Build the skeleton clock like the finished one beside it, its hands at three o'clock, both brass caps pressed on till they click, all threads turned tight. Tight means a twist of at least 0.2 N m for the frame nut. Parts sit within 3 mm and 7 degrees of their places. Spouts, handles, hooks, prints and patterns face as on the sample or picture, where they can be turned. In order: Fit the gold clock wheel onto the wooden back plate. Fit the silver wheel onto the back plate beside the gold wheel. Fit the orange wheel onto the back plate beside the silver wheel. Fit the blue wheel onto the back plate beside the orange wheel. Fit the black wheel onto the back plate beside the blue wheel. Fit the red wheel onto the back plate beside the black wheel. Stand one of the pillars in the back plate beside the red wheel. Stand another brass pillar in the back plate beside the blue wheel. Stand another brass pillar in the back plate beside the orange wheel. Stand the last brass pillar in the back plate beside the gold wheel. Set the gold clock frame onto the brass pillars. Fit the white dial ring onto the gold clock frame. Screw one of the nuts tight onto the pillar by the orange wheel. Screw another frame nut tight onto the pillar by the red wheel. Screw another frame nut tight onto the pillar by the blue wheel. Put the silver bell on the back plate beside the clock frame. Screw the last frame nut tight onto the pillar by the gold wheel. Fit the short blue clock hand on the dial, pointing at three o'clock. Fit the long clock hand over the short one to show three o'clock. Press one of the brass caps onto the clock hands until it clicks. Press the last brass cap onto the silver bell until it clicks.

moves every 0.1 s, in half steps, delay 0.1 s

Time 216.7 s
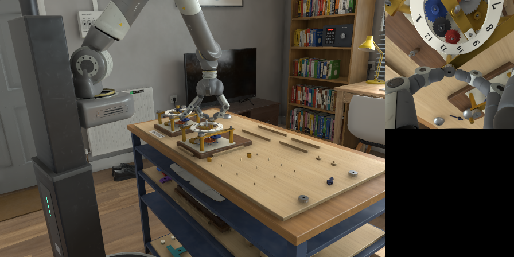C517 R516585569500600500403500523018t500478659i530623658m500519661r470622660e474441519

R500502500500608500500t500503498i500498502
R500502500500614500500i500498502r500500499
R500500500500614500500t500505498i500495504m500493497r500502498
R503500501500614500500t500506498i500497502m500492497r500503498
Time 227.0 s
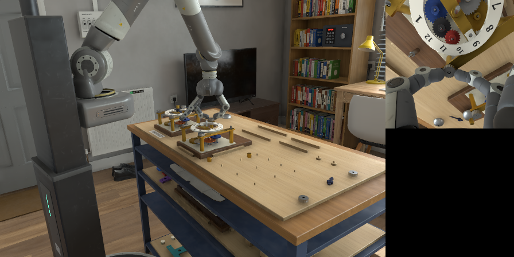C517 R516586569500600500404500527017t500478659i530622660m500518661r470621660e474441520

R498502501500600500500i500500499m500495497r500501499
R501502502500612500500i500499500r500500499
R501500502500614500500t500503498r500500499
R502500499500614500500t500505498i500502499m500494498r500500499
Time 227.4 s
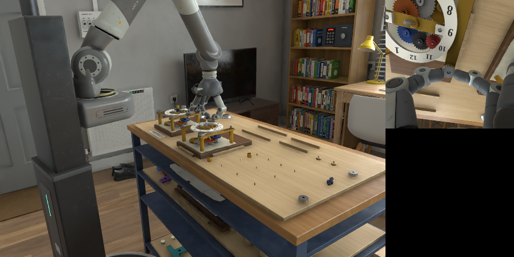C517 R516586569500600500444500583017t500477658i530617663m500517660r470618662e472440525

R502500499500614500500i500503498m500493497r500502498
R502500499500614500500t500506497m500492497r500503498
R502500499500614500500i500499500m500491496
R502500499500614500500t500507497m500490496r500503497
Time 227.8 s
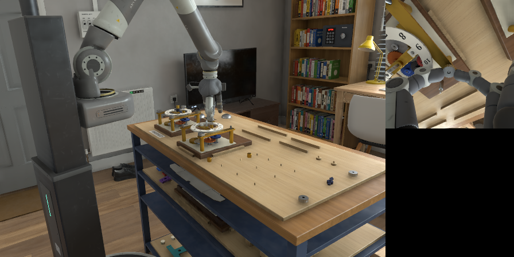C517 R517586569500600500538500592016t500478658i530618663m500517660r470616665e467439534

R502500499500614500500m500490495
R502500499500612500500
R500502500500612500500t500508495i500504497m500488494r500502498
R500502500500614500500
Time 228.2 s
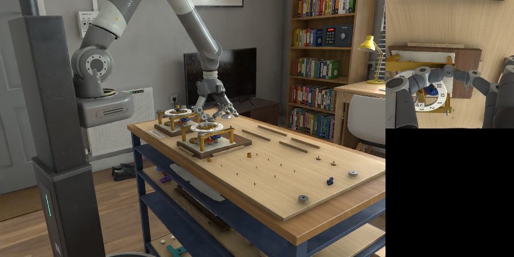C517 R517586568500600501592500540016t500478658i530612667m500517660r470613667e464439539

R500502500498614501500t500509495i500504497m500487493r500504497
R500502500498612501500
R500502500499604498500t500510495i500501499m500485493r500504497
R500500500499566498500
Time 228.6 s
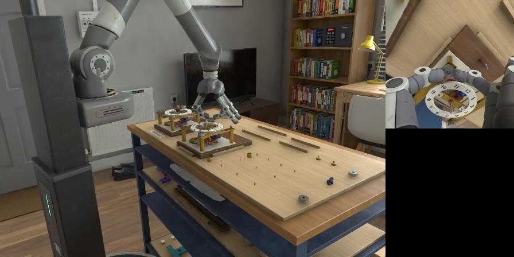C517 R517586568500600500585500448016t500478658i530614666m500517660r470613667e459439548

Rt500511494m500484492r500501499
Ri500501499m500483491
R501502502500498500500t500512493
R501502502500496500500t500509495i500502499m500486493r500502498
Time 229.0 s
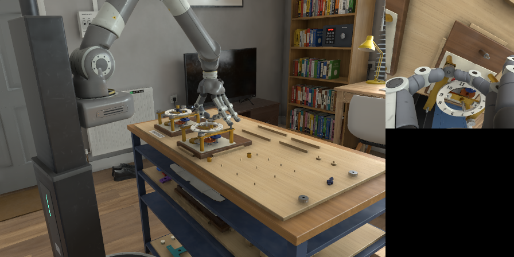C517 R517586568500600500580500439016t500478658i530610669m500517660r470610669e458440549

R501502502500488500500t500503499i500502499m500495498r500502499
R501502502500470500500t500499500m500501500
R501502502500434500500t500498500m500502500
R501502502500400500500t500496500m500504500
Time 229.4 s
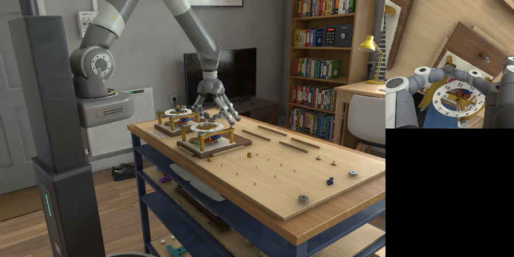C517 R517586568500600500593500462017t500477658i530611668m500518660r470611668e459439547

R501500502500386500500t500495500m500504500
R500500500500384500500
R498500501500384500500t500499500i500505496m500503500r500503497
R498500501500384500500t500501500i500507494m500501500r500508494
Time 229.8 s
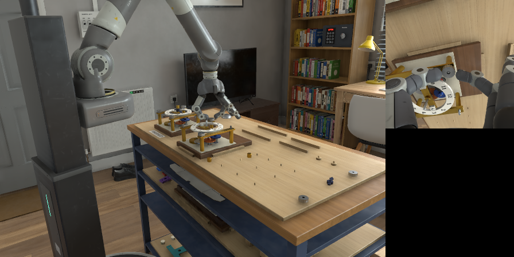C517 R517586569500600500588500548025t500473658i530611668m500522660r470612667e464439539

R498500501500384500500t500502500i500510492r500510492
R498500501500384500500i500509493r500509493
R498500501500386500500r500505495
R499500498500386500500
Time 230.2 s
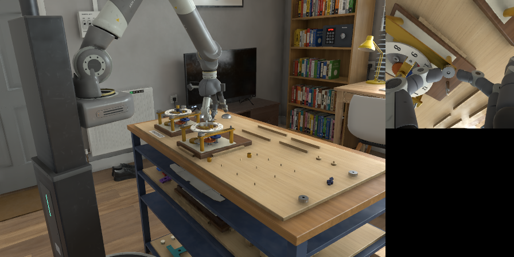C517 R517586569500600500518500598024t500475658i530617663m500522660r470622660e468439532

R499500498500384500500i500505496
R499500498500386500500i500505496r500502498
R499500498500386500500i500505496
R497500499500386500500i500503497
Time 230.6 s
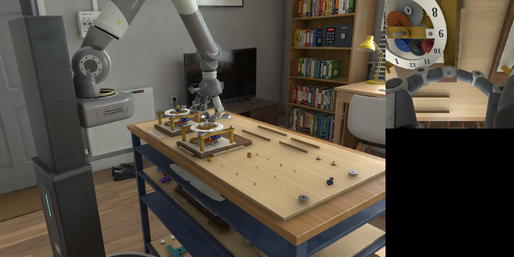C517 R516586569500600500444500583024t500475658i530622660m500522660r470624657e471440527

R499500498500388500500
R499500498500394500500i500502498
R500500500500432500500
R500500500500476500500
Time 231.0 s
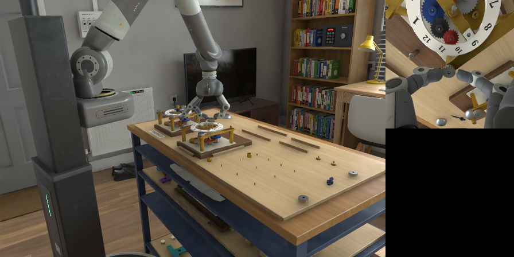C517 R516586568500600500401500516024t500475658i530624657m500522660r470624657e474441519

hold
hold
R500500500500504500500t500504500m500496500
R500500500500508500500t500505500m500495500
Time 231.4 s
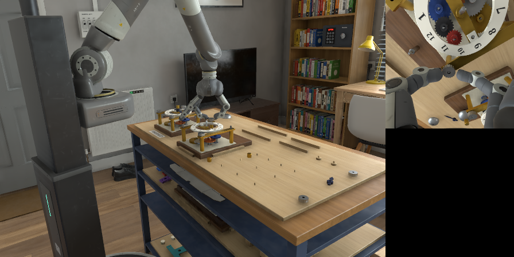C517 R516586568500600500401500512024t500475658i530625657m500522660r470624657e475442518

R500500500500518500500m500495500
R500500500498536501500t500499500m500495500
R498502501498568501500t500502498i500499501m500495497r500499501
R499502503500598500500t500503497i500496503m500495497r500497503
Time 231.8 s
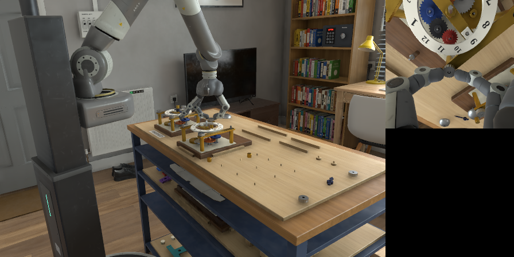C517 R516586568500600500406500534018t500477659i530625657m500518661r470624657e474441520

R501502502500612500500t500504498i500495505r500496504
R503500501500614500500i500495505r500495505
R503500501500614500500t500504498i500496504m500495498r500495504
R503500501500614500500t500505498i500498502m500494498r500498502
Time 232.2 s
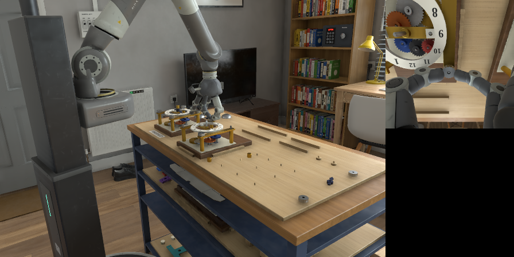C517 R516586569499600500463500593017t500478658i530621661m500518660r470621661e471440527

R503500501499614498500
R503500501499614498500m500493497
R502500499500614500500t500506497m500491496r500501499
R502500499500614500500
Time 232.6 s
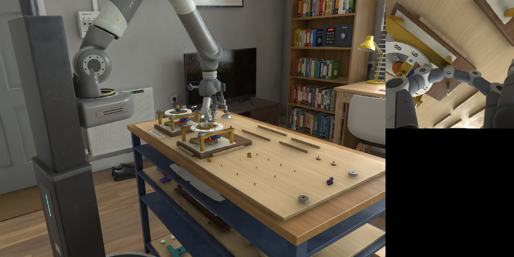C517 R517586569500600500548500588016t500478658i530618663m500517660r470618663e467439534

R502500499500614500500t500507496i500499501m500490495
R502502499500612500500
R501502497500612500500t500509496m500489495r500501499
R501500497500614500500i500498501m500488494
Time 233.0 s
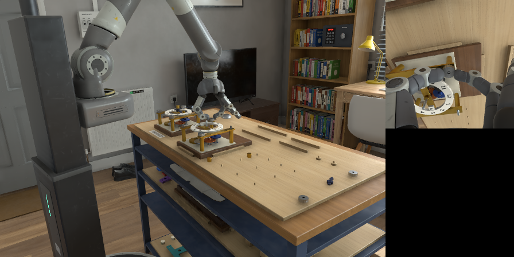C517 R517586568500600500600500508016t500478658i530618663m500517660r470614666e462439543

R501502497498614501500
R499502498498604501500t500510495i500499501m500486493r500502498
R500502500499564498500i500495503
R500502500499522498500t500511494i500494504m500485492r500503498
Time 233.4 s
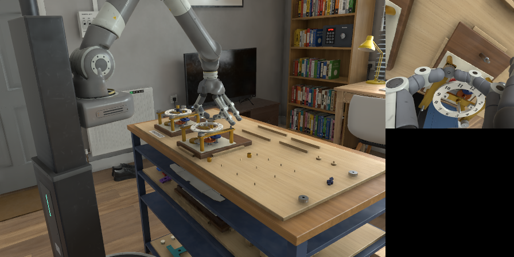C517 R517586568499600500582501443016t500478658i530616664m500517660r470612668e459440548

Ri500497502m500484492r500504497
Ri500495503m500483491r500503497
R502502499500496500500t500509495i500496502m500487493r500501499
R502502499500486500500t500503498i500498501m500495498r500499501
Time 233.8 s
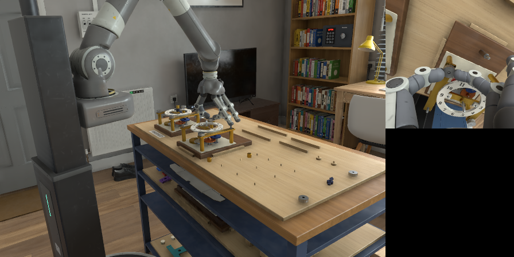C517 R517586568500600500580500439016t500478658i530610668m500517660r470613666e458440549

R500500500500470500500t500499500i500502499m500501500r500495504
R500502500500434500500t500498500m500502500r500497502
R501502502500400500500t500496500i500502499m500504500r500499501
R501500502500386500500
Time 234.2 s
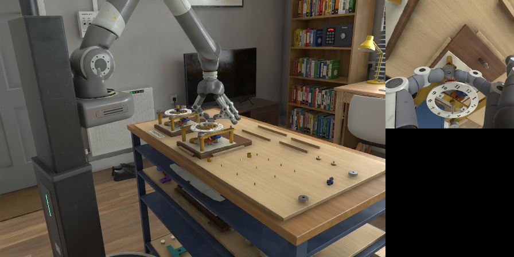C517 R517586568500600500599500483020t500476658i530611668m500519660r470610669e460439545

R501500502500384500500t500497500m500503500
R498500501500384500500t500499500i500504497r500504497
R498500501500384500500i500509493r500508494
R498500501500386500500t500501500i500511492r500508493
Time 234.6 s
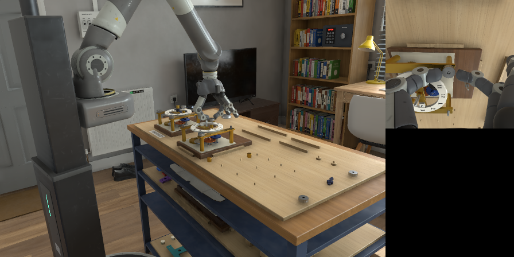C517 R517586569500600500582500558025t500474658i530612667m500522660r470613667e464439540

R500500500500386500500i500509493r500508493
R500500500498384501500i500506495r500506494
R497500499498386501500r500505496
R497500499501386502500i500504497
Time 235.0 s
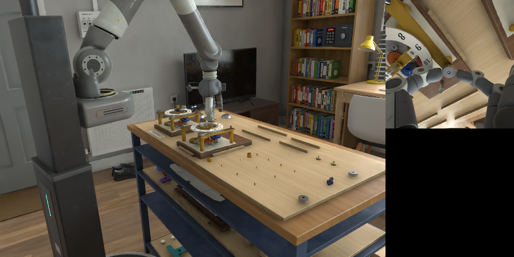C517 R516586569500600499496501600024t500475658i530621660m500522660r470623658e469439531

R497500499501384502500
R499500498500384500500i500503497
R499500498500386500500
R499500498500388500500
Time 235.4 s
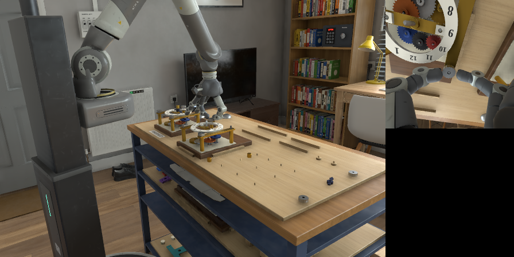C517 R516586569500600500420500560024t500475658i530625657m500522660r470624657e473441523

R499500498500396500500
R500500500500434500500
R500500500500476500500
hold
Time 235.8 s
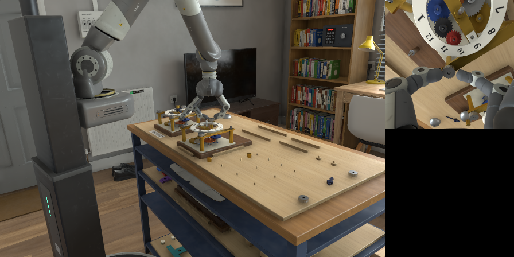C517 R516586568500600500401500513024t500475658i530625657m500522660r470624657e475442519

hold
R500500500501504502500t500504500m500497500
R501500502501508502500t500505500m500495500
R501500502500518500500t500505500
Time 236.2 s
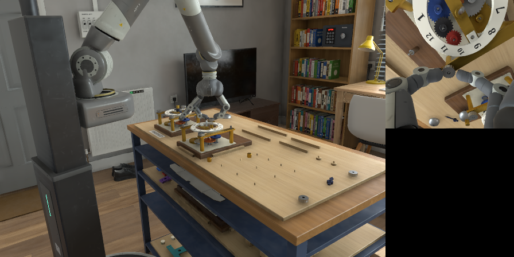C517 R516586568499600500401499514022t500476658i530625657m500521660r470624657e475442519

R498500501500536500500t500499500m500495500
R498500501500568500500t500502498i500498502m500495497r500499501
R500502500500598500500i500496504r500498502
R501500502500612500500t500504498i500494505m500496498r500497502
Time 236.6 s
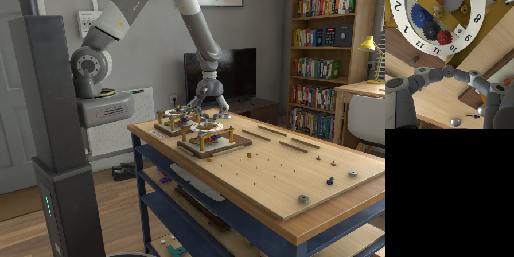C517 R516586569500600500420500560017t500477658i530624658m500518659r470624658e473441523

R501500502500616500500t500504499i500496503r500497502
R503500501498614501500t500505498m500495498r500497502
R503500501498614501500i500496503m500494498r500494504
R503500501500614500500t500506497i500495504m500493497r500494505
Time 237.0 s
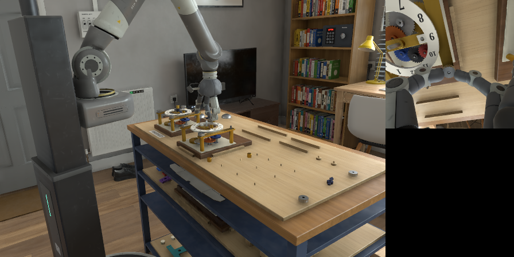C517 R516586569499600500496500600016t500478658i530619662m500518660r470619661e469439530

R503500501499612498500i500495504m500492497
R502502499499612498500t500507497i500496503m500491496r500496503
R502502499500614500500
R502502499500614500500t500508496i500497502m500490495r500497502
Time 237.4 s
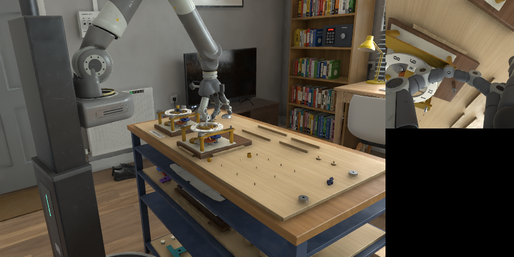C517 R517586569500600500574500567016t500478658i530614666m500517660r470613666e465439537

R502502499500614500500
R502502499500614500500t500509496i500497502m500488495r500497502
R501502497500612500500
R499502498498612501500t500510495i500497502m500487494r500497502
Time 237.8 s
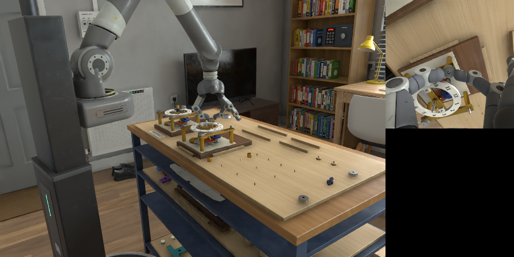C517 R517586568500600501600500497016t500478658i530611667m500517660r470611667e462439543

R499502498498606501500i500497502m500486493r500497502
R500502500500566500500
Rt500511494i500497502m500485492r500497502
hold
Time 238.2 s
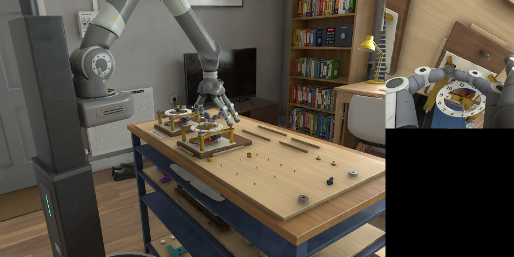C517 R517586568500600501579501439016t500478658i530609669m500517660r470608669e458440549

Rt500512493i500497502m500483491r500497502
Rt500510495i500498501m500487493r500498501
R500502500500488500500t500503498i500500499m500495498r500501500
R500502500500470500500t500499500i500502499m500501500r500502499
R501502502500434500500t500498500m500502500
